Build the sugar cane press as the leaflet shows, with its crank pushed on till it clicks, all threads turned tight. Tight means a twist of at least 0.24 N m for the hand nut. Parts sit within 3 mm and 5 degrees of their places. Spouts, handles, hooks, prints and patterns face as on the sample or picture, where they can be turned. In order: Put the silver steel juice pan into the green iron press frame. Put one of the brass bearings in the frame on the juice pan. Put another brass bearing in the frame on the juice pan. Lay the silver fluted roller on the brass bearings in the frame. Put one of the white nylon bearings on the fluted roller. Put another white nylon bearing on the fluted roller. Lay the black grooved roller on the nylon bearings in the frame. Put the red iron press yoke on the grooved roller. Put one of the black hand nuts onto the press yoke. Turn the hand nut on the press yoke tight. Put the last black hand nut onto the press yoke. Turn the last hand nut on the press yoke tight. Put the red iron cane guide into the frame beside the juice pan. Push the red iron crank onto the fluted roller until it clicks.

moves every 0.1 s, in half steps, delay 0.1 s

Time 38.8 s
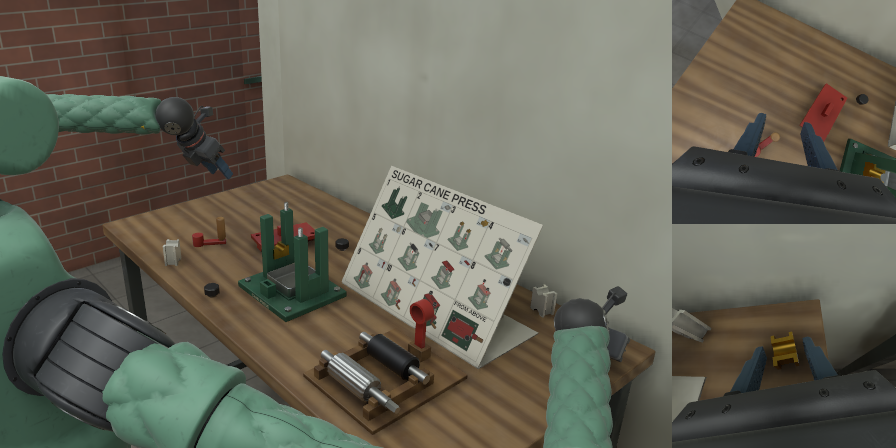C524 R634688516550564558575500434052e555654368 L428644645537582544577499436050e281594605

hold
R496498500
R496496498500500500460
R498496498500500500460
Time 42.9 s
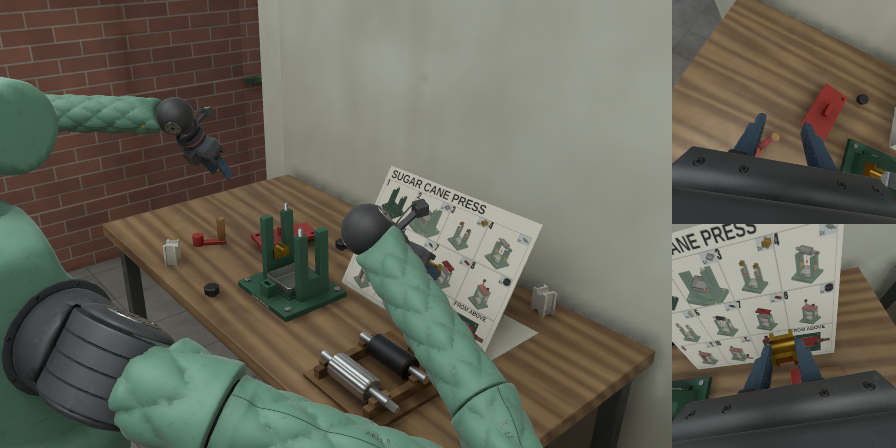C524 R543647523557565551567500426031e559657385 L428644645537582544577499436050e282594605

R413480565502504500500e494536648
R415480563e495508640
R415478563500502500500e505462625
R415478561500502500500e508432615
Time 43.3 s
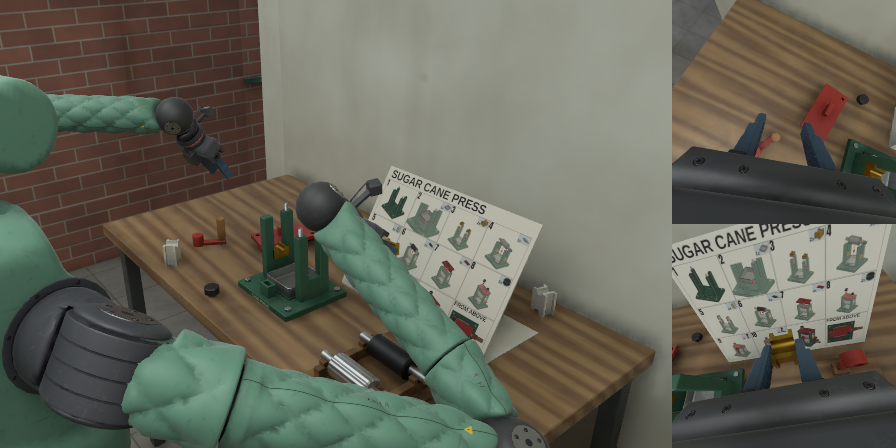C524 R524643539558564550565500424031e559662416 L428644645537582544577499436050e282594605

R415478561500502500500e504416613
R417480559500502500500e496410610
R415480561e490406608
R417482561500502502500e483404605
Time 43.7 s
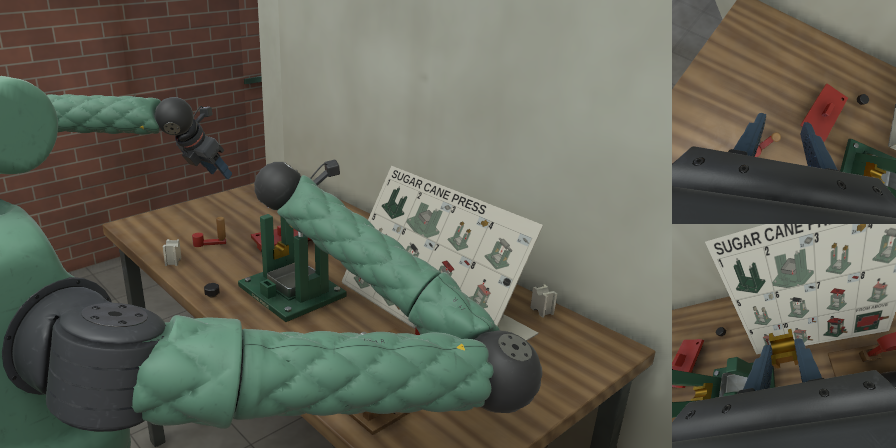C524 R506639553560564549564499423031e560644441 L427644645537582544577499436050e281594605

R426488554e476412594
R437496545502502500500e476422576
R452508531502502500500e482442552
R472516517e489462529
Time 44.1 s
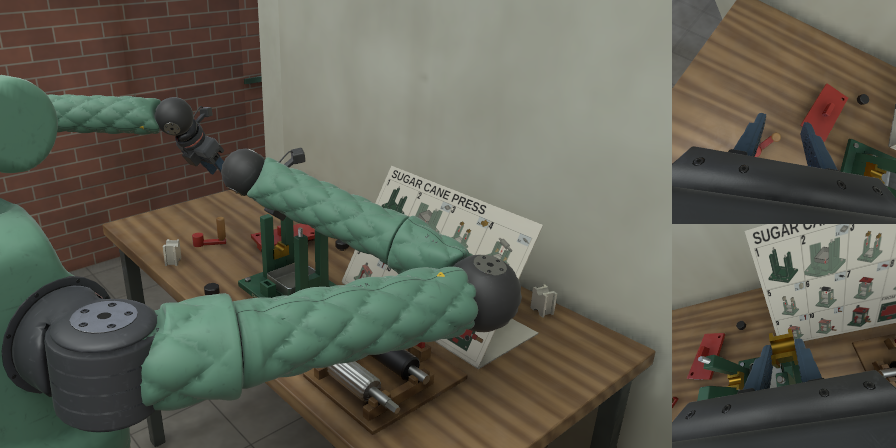C524 R491638566561564548562500422031e556623462 L427644645537582544577499436050e281594605

R487520507e495478513
R496520500e498486504
R498516496e500488500
R500506498e500484500
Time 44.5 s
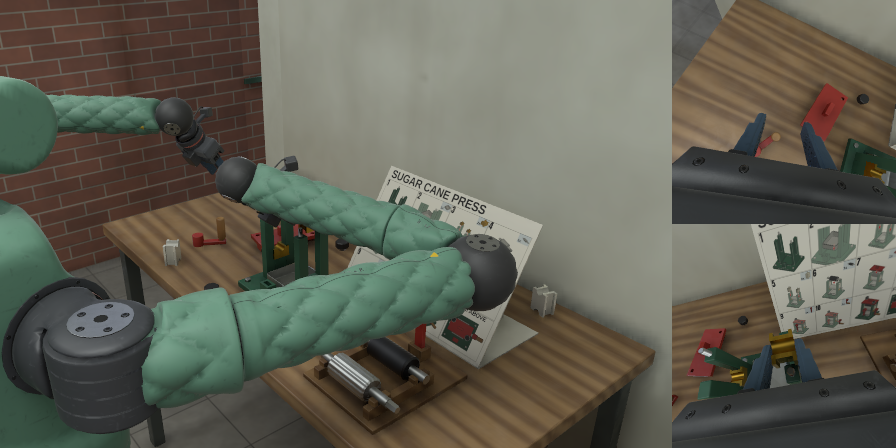C524 R488643568560564548562500422031e555617466 L428644645537582544577499436050e282594605

Re500492500
hold
hold
hold
